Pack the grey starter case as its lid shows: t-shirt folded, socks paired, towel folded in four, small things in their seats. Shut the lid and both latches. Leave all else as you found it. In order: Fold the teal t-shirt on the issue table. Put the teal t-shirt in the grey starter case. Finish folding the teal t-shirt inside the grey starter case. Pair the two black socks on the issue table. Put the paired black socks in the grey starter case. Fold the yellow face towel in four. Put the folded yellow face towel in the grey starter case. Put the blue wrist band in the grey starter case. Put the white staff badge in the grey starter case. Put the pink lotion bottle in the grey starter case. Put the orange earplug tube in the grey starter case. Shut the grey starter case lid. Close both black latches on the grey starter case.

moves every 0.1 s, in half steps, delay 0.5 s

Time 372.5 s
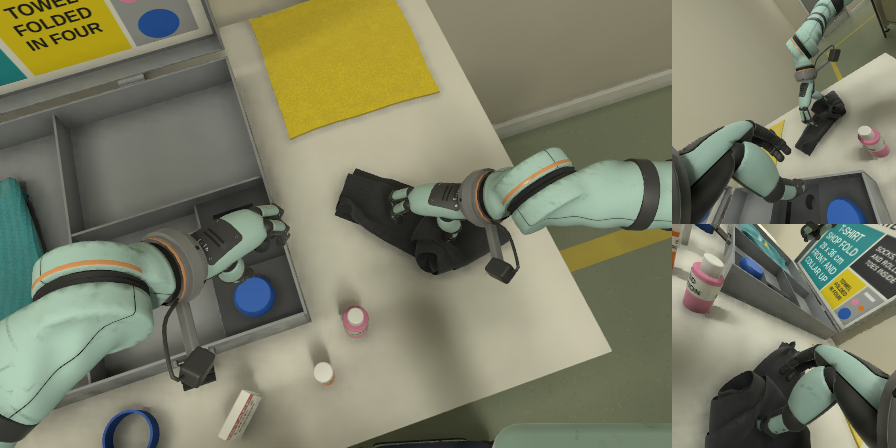C568 R522660312497600502410496544056t513503604i518571605m503571605e618616291 L474628291509599511436514424035t512485604i518437606m503437605e409593213

Rt500502500
Rt500502500
Rt500502500
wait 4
R504492498t500502500i500499500m501499500
R505484497499502498500t500504500i500497500m501498500
R509478495498506496500t500502500i500498500
R514476493497510495500t500502500i500498500m500499500
R523476492498516496500t500508499i500495499m500497499
R533480489499522498500t499500500i500499500m500499500
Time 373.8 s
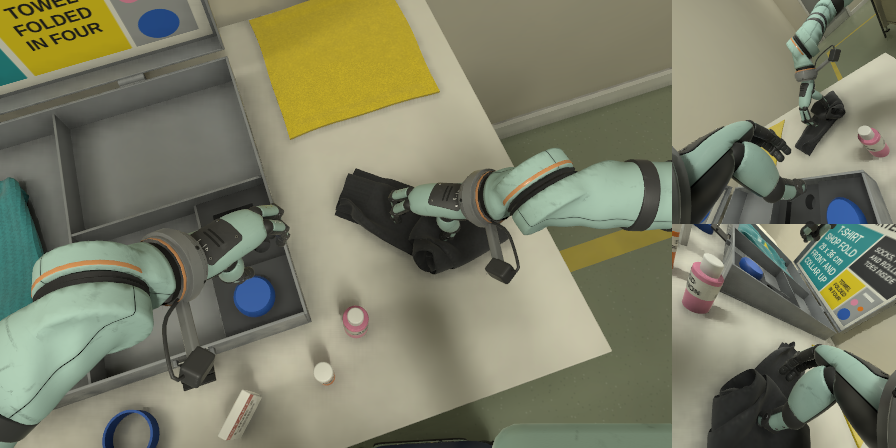C568 R522660312496600502410496544053t513507605i518572605m503572605e618617291 L474628292509599511436514424035t512485604i518437606m503437605e409593213

R536486488500526500500t500505500i500496500m500497500
R537490489500528500500t500499500i500500501
R537492489500528500500t500503500i500498500m500499500
R536494488500528500500t500499500i500501500
R535500484500522500500
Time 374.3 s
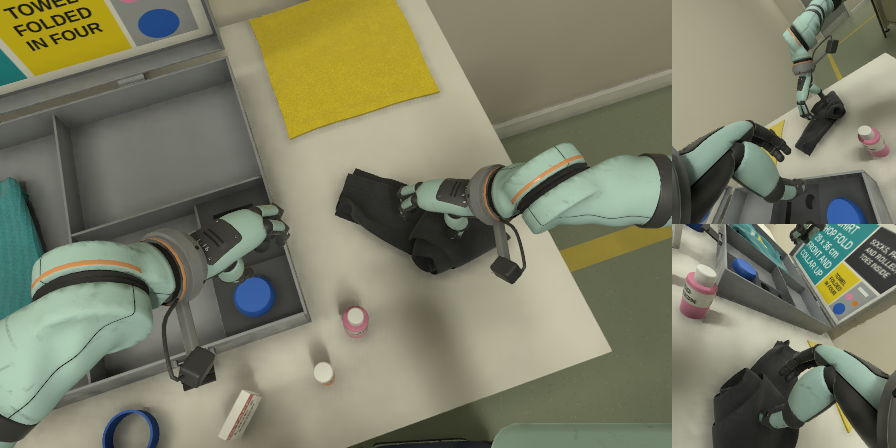C568 R525655311499600500414499551045t513511604i518568605m504569605e619611290 L474628292509599511436514424035t512485604i518437606m503437605e409593213

R530508484499516498500t500497500i500502500
R519520488498508496500t500498500
R509530491496502497500m500501500
R503534494501500502500
R504530495508500507500
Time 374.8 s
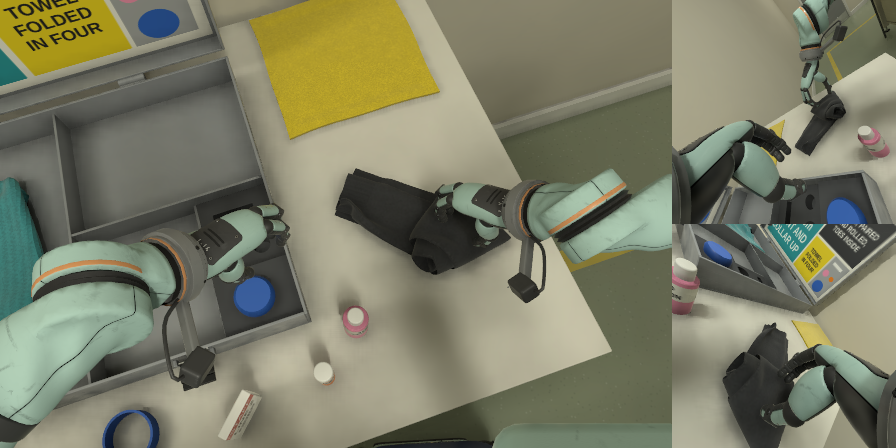C568 R535653308499600501431499572040t513514604i518566605m504567605e626606287 L474628292509599511436514424035t512485604i518437606m503437605e409593213

R504522495515500512500
R504512495519500515500
R504508495515500512500
R503506496510500511500
hold
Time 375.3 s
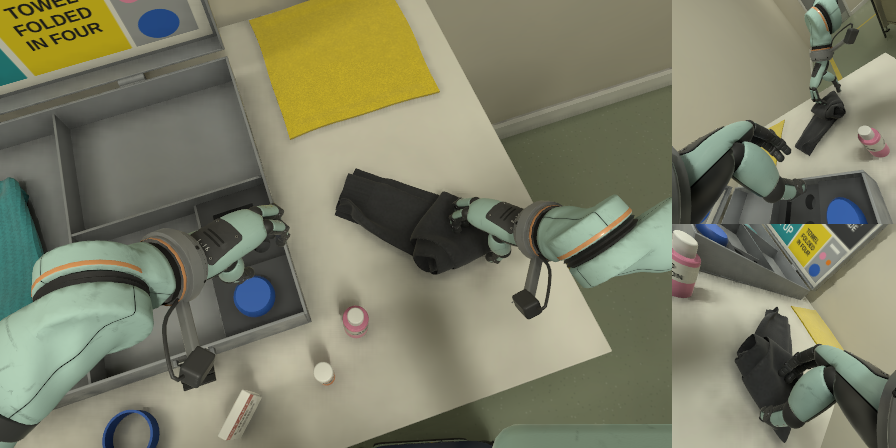C568 R539660306500600500436500577044t513511604i518568605m504568605e629609286 L474628292509599511436514424035t512485604i518437606m503437605e409593213

R502500499m499500500
hold
hold
Ri499499500
hold
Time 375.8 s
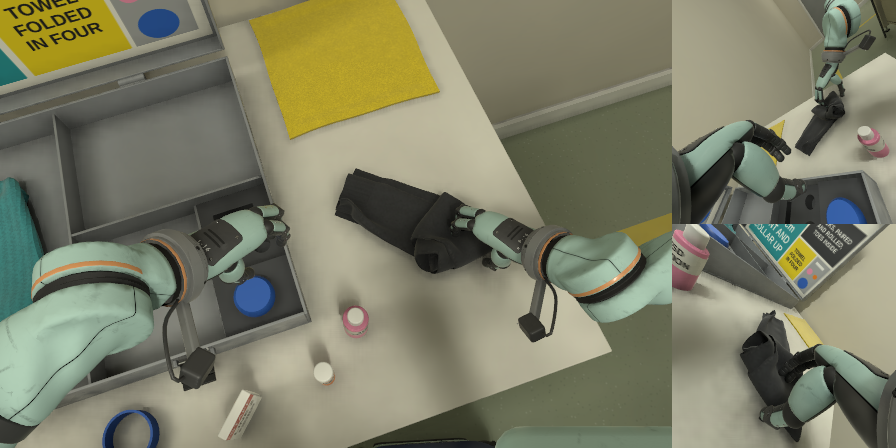C568 R539663305488598514437482576044t513511604i518568605m504568605e634617284 L474628291509599511436514424035t512485604i518437606m503437605e409593213

Rm500499500
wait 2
Ri500498500m501500500
Rt500501500m501499500
R502500499502500499500t500503500
R500500500t500501500m500499500
R498500501501500502500t500501500
R499500503501500502500t500506500i500495500m500497500
R499500503503500501500t500502500i500498500
R499500503503500501500t500503500i500498500m500499500
R498500501504500503500t500509498i500493499m500496499
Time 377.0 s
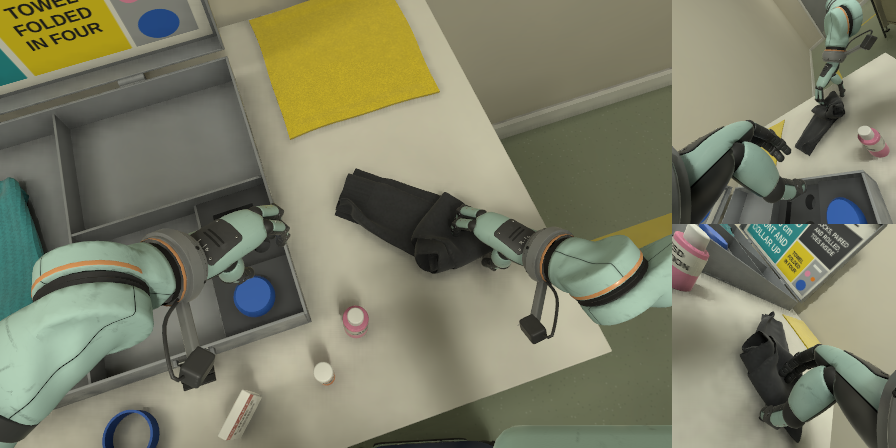C568 R539663305487598515437480576043t513512604i517568605m504567605e634617284 L474628291509599511436514424035t512485604i518437606m503437605e409593213

R499500503504500503500t501517496i500489498m500494498
R499500503504500503500t501518496i500488498m500493499
R498500501504500503500i500489498m500494499
R500500500504500503500t501508498i500491499m500495500
R500500500504500503500t501506498i500491498m500495499
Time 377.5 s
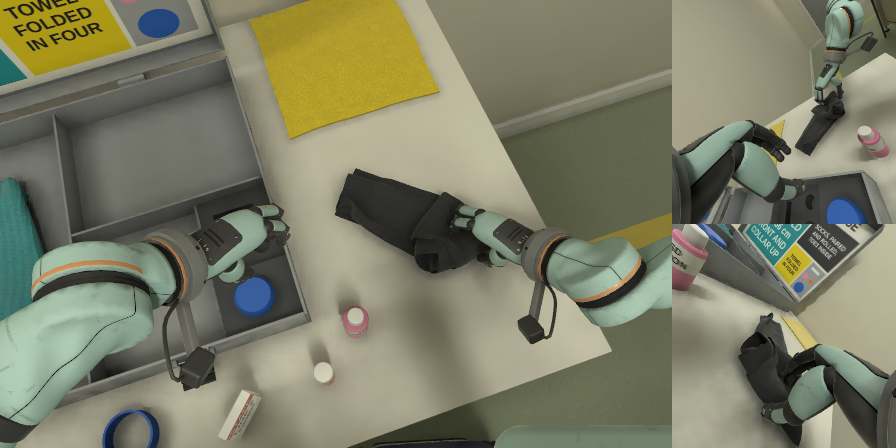C568 R539663306486597517438478575036t513516605i517565605m504565605e634619284 L474628291509599511436514424035t512485604i518437606m503437605e409593213

R499500503t501506498
R499500503t501507498i499492498m500496500
R498498501500500500500i499492498
Rt501508497i500492498m500496499
R500500500i500491498m500496499
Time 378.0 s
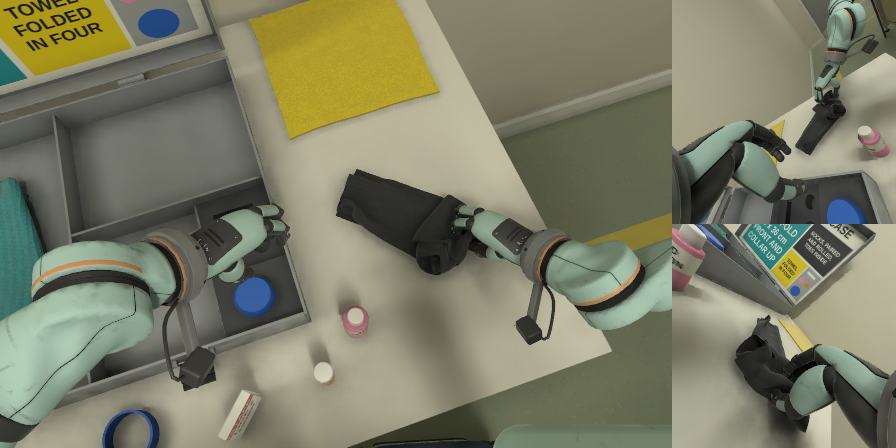C568 R538663307483596521438473574009t513533601i518554604m504556604e635621284 L474628291509599511436514424035t512485604i518437606m503437605e409593213

Rt501509497m500496499
R501500502m500496499
Rt501510497i500491497m500495499
R500500500
R500500500t501511496i499490497m500495498
R500498500m500495498
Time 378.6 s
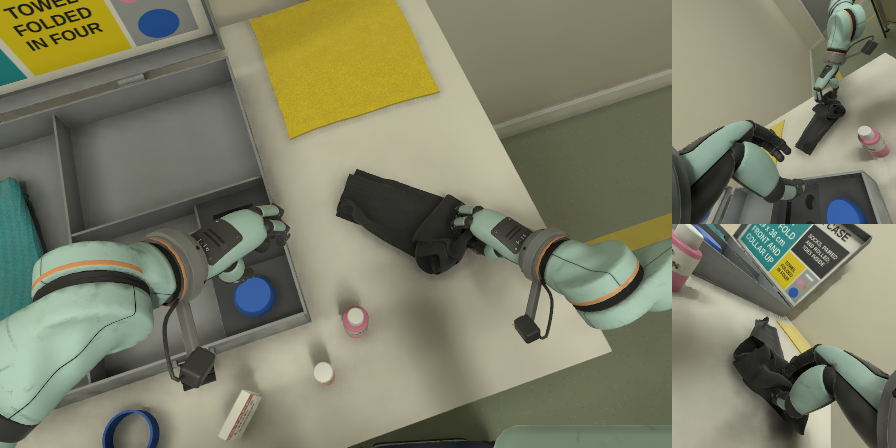C568 R537663308481596522439471574005t513534601i518551604m504553604e634621284 L474628291509599511436514424035t512485604i518437606m503437605e409593213

R500498500
R500500500t501512495m500494498
R500500500
Ri500490496
hold
hold
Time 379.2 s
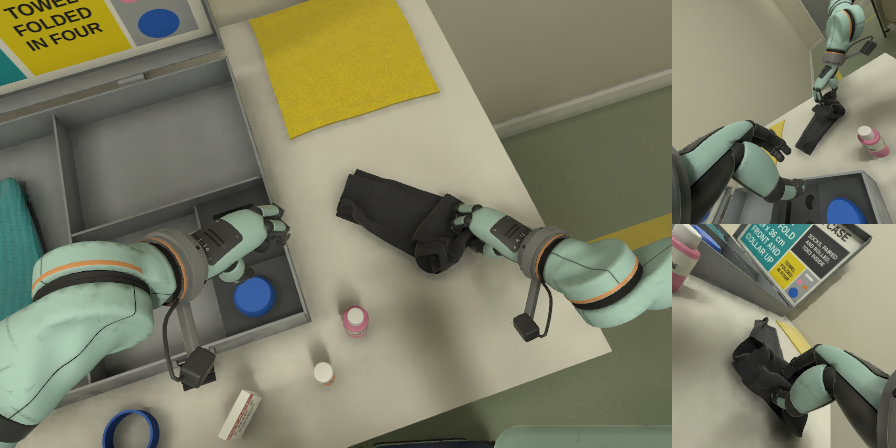C568 R537663308482596522439471574004t513534602i517550605m503551604e634621284 L474628291509599511436514424035t512485604i518437606m503437605e409593213

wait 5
R500492500495498496500
R499484503492494493500
R496476505487492489500
R494470505485490485500
R493468504483488484500
R493470504482488482500t501513495
R491474505484488482500
R490476503484488482500
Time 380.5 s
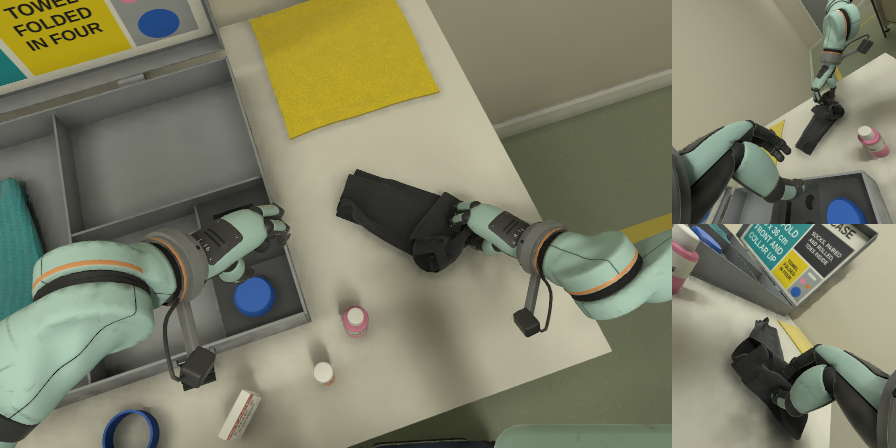C568 R537661309484597518437475573004t513534602i517550604m503551605e633618285 L474628292509599511436514424035t512485604i518437606m503437605e409593213

R490480503484488482500i500490497
R490482503484486482500
R488484504485488481500
R488486504485488481500t501514494i499490496m501495498
R492490502490490485500
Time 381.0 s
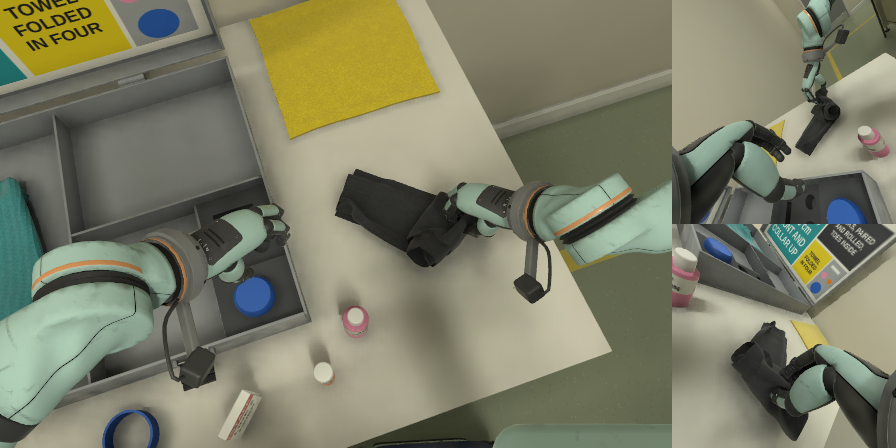C568 R535655310498600502427498568004t514533603i517550604m503550604e627606287 L474628291509599511436514424035t512485604i518437606m503437605e409593213

R496492500493494490500i499490496
hold
hold
hold
hold
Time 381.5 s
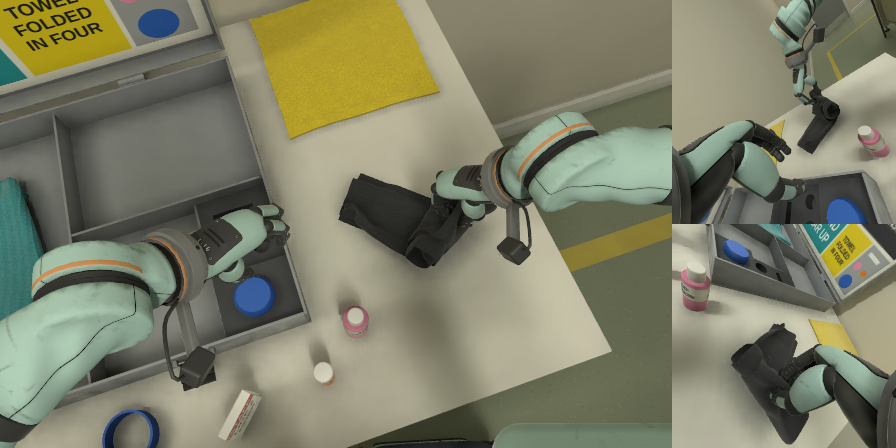C568 R532651311517598487421522557004t514533603i518549605m503549604e616600290 L474628292509599511436514424035t512485604i518437606m503437605e409593213

hold
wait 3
R498498501497498495500
R493498504494494489500
R488500504492494484500
R484500504490492481500
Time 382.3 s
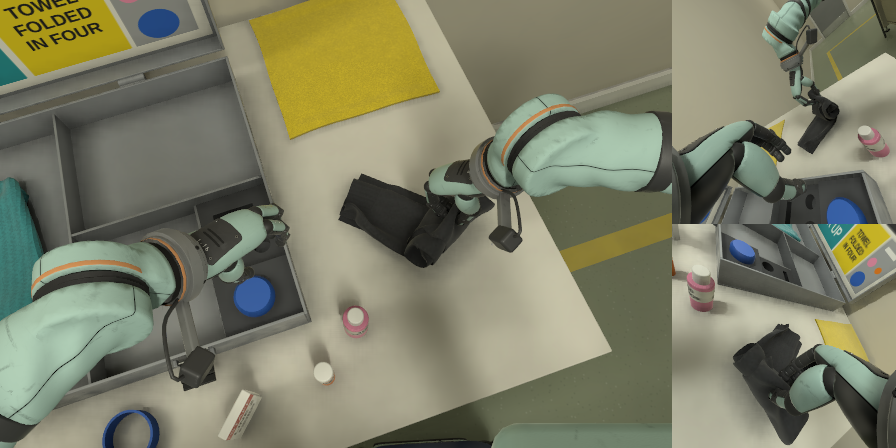C568 R531650311522596484421527554004t514533603i517549605m504549604e613599290 L474628292509599511436514424035t512485604i518437606m503437605e409593213

R483500507487492480500i500490496
R483502507487494480500
R483502507489494479500t500515494
R481504508490494481500
R481506508490494481500
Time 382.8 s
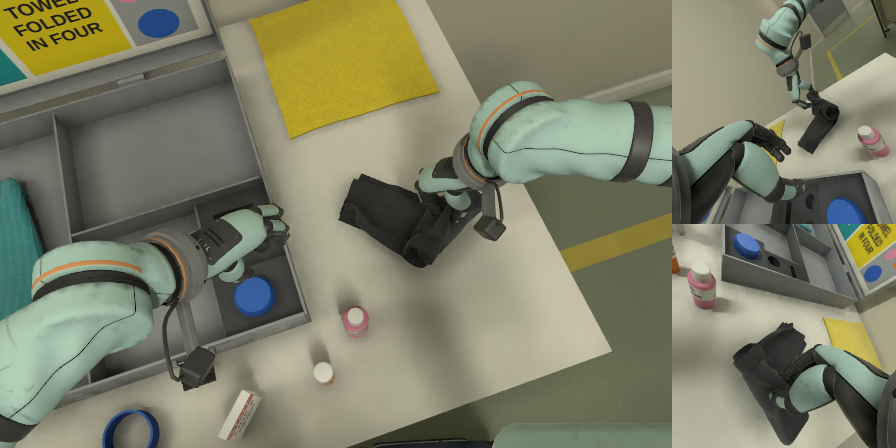C568 R529650312532593480422538549004t515533603i517549605m504549604e607599291 L474628292509599511436514424035t512485604i518437606m503437605e409593213

R481510508492494480500
R481512508492496481500
R482512505494496485500
R485514506495496487500
R488514504496498488500
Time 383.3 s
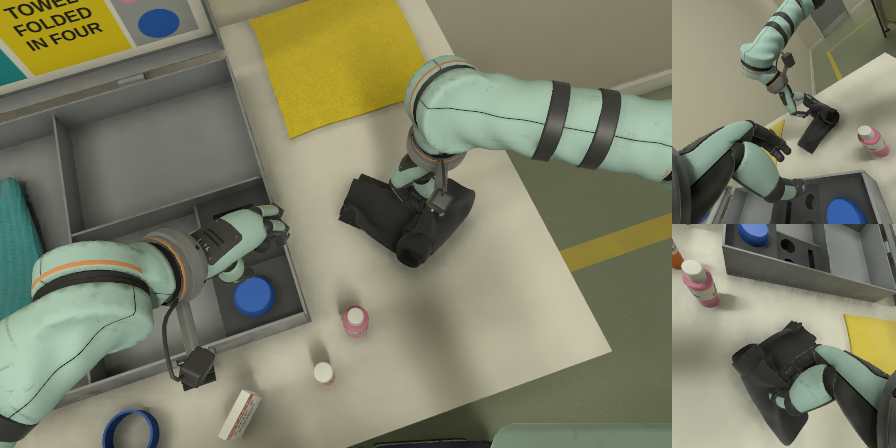C568 R524652315550582472428558539004t515532603i518549604m504549604e590598292 L474628292509599511436514424035t512485604i518437606m503437605e409593213

R491512500495498491500
R496508500497498495500
R499502498501500497500
hold
hold
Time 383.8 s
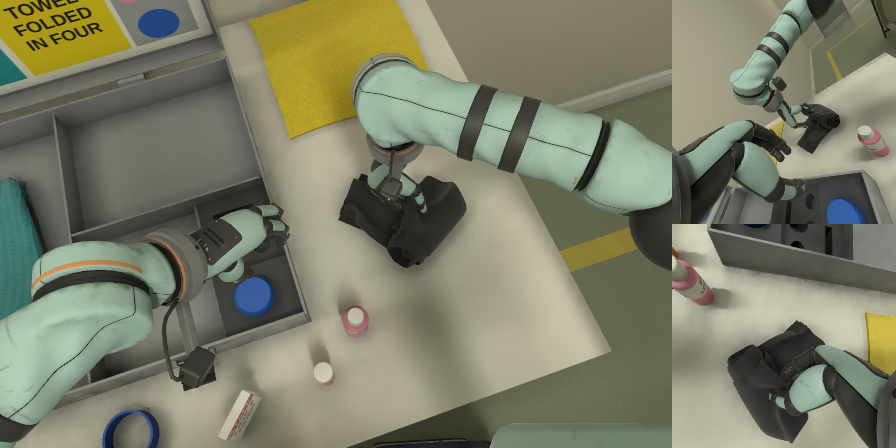C568 R520655317564570468437571531004t515532603i518548604m504549604e571603289 L474628292509599511436514424035t512485604i518437606m503437605e409593213

hold
hold
hold
hold
hold
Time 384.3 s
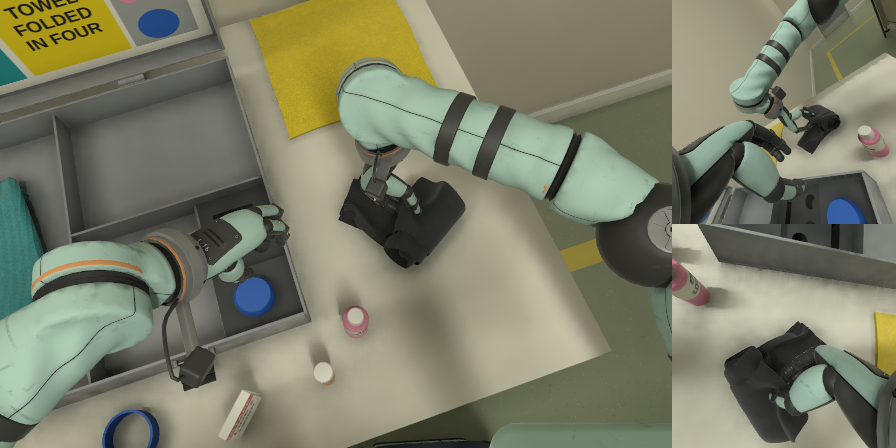C568 R518657317567567467440574530004t515532603i518548604m504549604e565605286 L474628291509599511436514424035t512485604i518437606m503437605e409593213

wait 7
R502498499499500498500
Rt500515494i499491497
R504496498t499510496i499494498m500498499
R504496498499500498500t499501500i499500500m500502501
Rt498494501i500504501m499504501
R504496495t498493501i501505501m499504501e498512501
R504496495501500502500t499492501i501506501m500505501
R505498497503500505500t499496500i500503500m500502500
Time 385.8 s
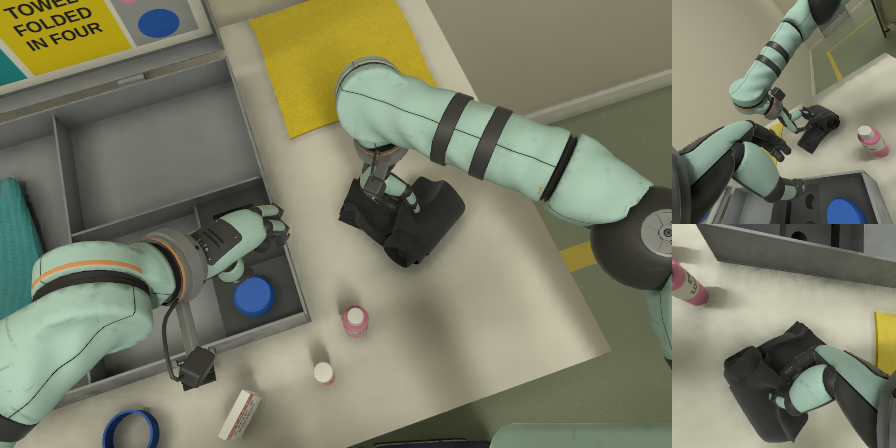C568 R518657318567566467441575529004t515532603i517549604m504548604e564606286 L474628292509599511436514424035t512485604i518437606m503437605e409593213

R505498497507500512500t500497500i500503500m500503500
R504500495509500522500t500499500i500501500
R503500496512500527500t500497500i500503500m500503500
R504502498513500529500t500498500i500502500
R502502499514500531500t500497500i500503500m500503500
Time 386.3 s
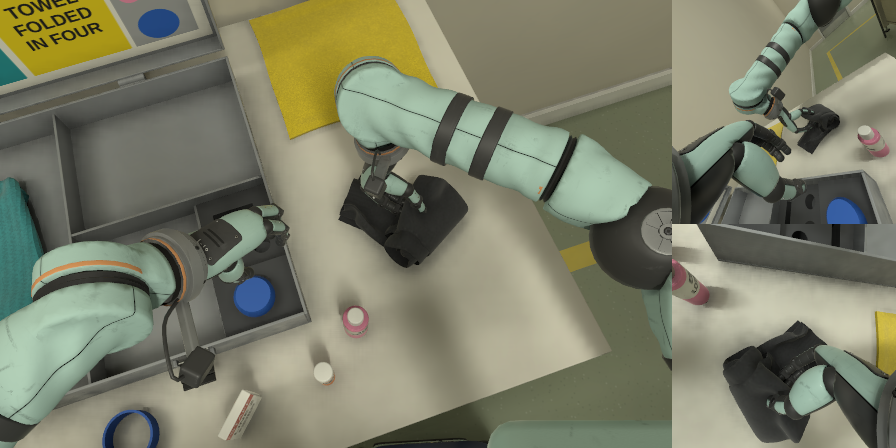C568 R518657318567566467441575529017t513524605i518555606m503554605e564607286 L474628292509599511436514424035t512485604i518437606m503437605e409593213

R501500497514500531500
R501500497513500529500t500496500i500503500m500504500
R500500500512500527500t500498500i500501500m500502500
R500500500511500526500t500496500i500504500m500504500
R500500500510502524500t501498500i500502500m500501500
